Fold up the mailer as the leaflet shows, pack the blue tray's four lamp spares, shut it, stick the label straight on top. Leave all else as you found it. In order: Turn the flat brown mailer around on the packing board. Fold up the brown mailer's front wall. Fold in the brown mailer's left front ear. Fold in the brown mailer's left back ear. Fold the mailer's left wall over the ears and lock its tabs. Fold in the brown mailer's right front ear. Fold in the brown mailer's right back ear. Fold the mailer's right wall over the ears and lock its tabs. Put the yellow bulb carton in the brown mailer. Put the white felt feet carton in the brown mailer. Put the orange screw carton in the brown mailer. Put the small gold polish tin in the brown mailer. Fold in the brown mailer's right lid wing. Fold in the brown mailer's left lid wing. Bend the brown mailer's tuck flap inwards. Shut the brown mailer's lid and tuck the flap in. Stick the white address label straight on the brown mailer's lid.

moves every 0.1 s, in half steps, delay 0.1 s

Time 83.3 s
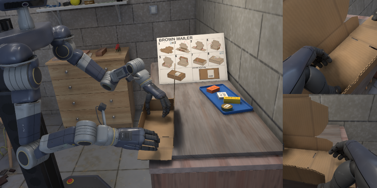C524 R491629428537573557593475472078t515500624i521594625m504593625r487593622l472595607e381635428 L505631479493598481412503547062t515491625i521414626m504415626r488414622l472412609e443616558

R543492509510528500500 L498526502
R553490513512528500500 L498534502
R550492525514526502500 L498540502m499499500
R540492541516524503500t502502501 L498544502
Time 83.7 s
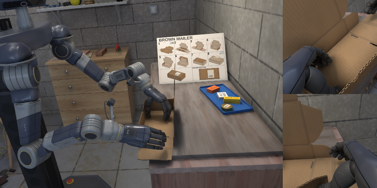C524 R499628430547570554586478453079t513499624i521594625m504593625r487593622l472595607e384634427 L505634479494598480412504547062t515492624i521414626m505415625r488414622l472412609e441617558

R523494557514518502500t503502501 L496546501
R507498564511510504500
R494500558505504507500t503501500 Lm499497501
R489500541497500506500t503500500 Lt499498501
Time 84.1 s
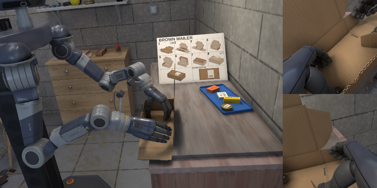C524 R504626441552566554579485441077t514501625i521594625m504593625r487593622l472595607e388635429 L506634479494598480412504547063t516493624i521414626m504415625r488414622l472412609e442616558

R501502496498498500500t502499500 Lt498497501r499499500
R512504451500496498500e503496470
R513504427499482504500t500498499e513484427
R507508426496466511500t499498499e522468398
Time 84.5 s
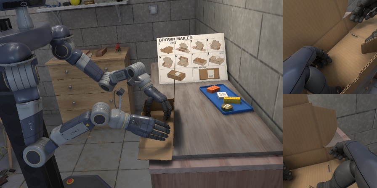C524 R504626441551567554580486442076t517502625i521594625m504593625r487593622l472595607e388635428 L505634479493598480412504547064t516493624i521414626m504414625r488414622l472412609e442617558

R510514431487462516500e532452388 Lt497497501
R517520438479462519500t498500500
R522520455476460520500 Lt497496501
R523516474479460519500 Lm499499502
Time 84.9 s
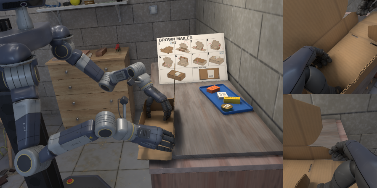C524 R505630427528576558594491467078t516500624i521593625m504593625r487593622l472595607e395625405 L505634479493598481412503547064t516493625i521414626m504414625r487414622l472412609e442617558

R515508505483462515500
R503502529488466510500 Lt497495500
R476500530495474503500
R453498524504482499500
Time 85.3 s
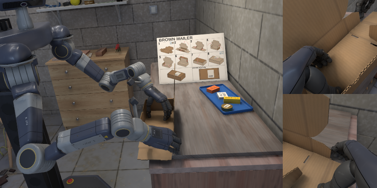C524 R507632426503585552600499495078t515501624i521594625m504593625r487593622l472595607e406615395 L506634478494598481412504547064t516494625i521414626m504415625r487414622l472412609e442617558

R453494535512490500500i500499500 Lt497494500
R473488552517498505500i500497500e483516513 L493546503t497493500m500497502
R499488563521510510500e502510513 Lt497493500
R521492567521522510500e509512520 Lm500498501
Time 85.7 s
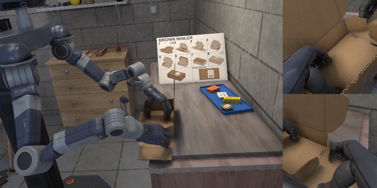C524 R498630434498581558600500504078t515501624i521594625m504593625r487594622l472595607e401618397 L505634479494598481412504547064t515493624i521414626m504414625r487414622l472412609e442617558

R525498567514536502500e500526535
R521500567507546495500 Lt496493500
R516504572505544493500t507501501i501502501
R516502560503538492500t505498500
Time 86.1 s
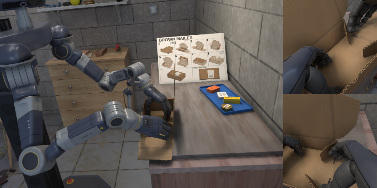C524 R502629447511575565598503479075t511502624i520591625m504593625r487594622l472595607e401623404 L505634479494598481412504547064t515493624i521414626m504414625r487414622l472412609e442617558

R510502536501524494500t504498500
R505502507500506498500i501501500 Lt496493501
R497502471499482504500
R490502441497462508500t500498500i500502499 Lt496492501
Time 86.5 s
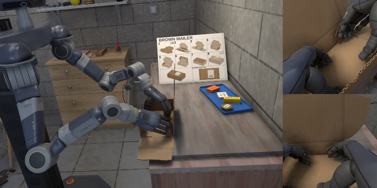C524 R504629456526573563593500463076t517501625i521592626m504593625r487594622l472595607e400628412 L505634479494598480412504547063t516492624i521414626m504413625r487414622l472412609e442617558

R484502426493450507500t499498500
R482502426491450505500t498498500e509452435 Lm500500502
R481502436490464500500e500466455
R481502448491480492500t498499500i500499500e483488481 Lt495492500
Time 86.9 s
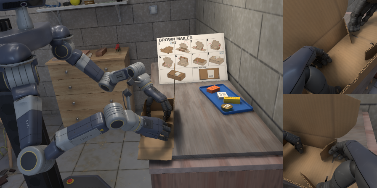C524 R499629442501577564600503494078t517500625i521594625m504593625r487594622l472595607e402620399 L505634479494598481412503547063t515492625i521414626m504414625r487414622l472412609e442617558

R484494461496494477500
R489486470502502464500t499501500 Lm500499501
R491484472504506456500
R490486474504506454500
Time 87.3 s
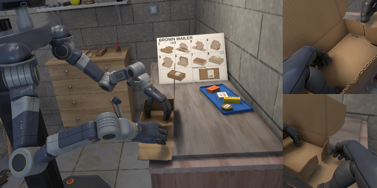C524 R496627432509578562599487502078t515499625i521593625m504593625r487594622l472595607e394622400 L505634479494598480412504547063t515493625i521414626m504414626r487414622l472412609e442617558

R484490475504506454500 Lt495491499m500500501
R478496476502508456500
R469504478498508455500
R463510479494508454500
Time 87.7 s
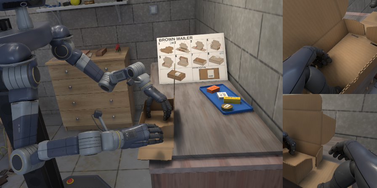C524 R492624426539568563588454496078t515500625i521593625m504593625r487594622l472595607e383632418 L505634479494598480412504547063t515493624i521414626m504414625r487414622l472412609e442617558

R463520481493508456500
R468528484495508459500 Lm500501501
R488536490496508465500
R509540493498506475500 Lt494491500
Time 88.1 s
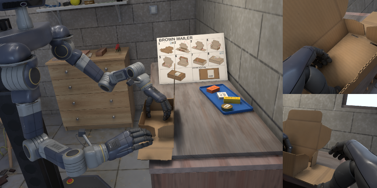C524 R485627422564552557567426492078t515500625i521593625m504593625r487594622l472595607e382637443 L505634479494598480412504547063t516492624i521414626m504413625r487414622l472412609e441617558

R527528499500502488500 Lm500502501
R536510502
R526502504
R512502502 Lt494491501m500502501
